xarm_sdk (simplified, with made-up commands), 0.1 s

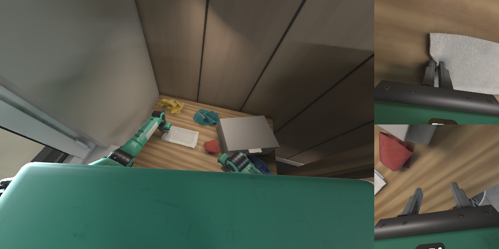R 318 -205 941, 16 3 -99, -67 -73 -14, 59. L 596 194 817, -1 -14 -99, -19 -97 14, 8. Base. Head 3 58. Camera 122 3 1701, 53 3 -85, 5 -100 0
right.set_servo_cartesian([317.8, -204.7, 940.8, -172.1, -5.5, -43.1])
right.set_gripper_position(460)
left.set_servo_cartesian([595.8, 193.7, 817.2, 172.2, -0.7, -10.9])
left.set_gripper_position(66)
base.move(0.0, 0.0, 0.0)
head.move(3.0, 57.9)

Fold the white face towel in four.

right.set_servo_cartesian([318.1, -205.0, 940.8, -172.1, -5.5, -43.2])
left.set_servo_cartesian([594.8, 193.4, 814.4, 172.0, -0.5, -10.9])
left.set_gripper_position(50)
head.move(3.1, 57.9)
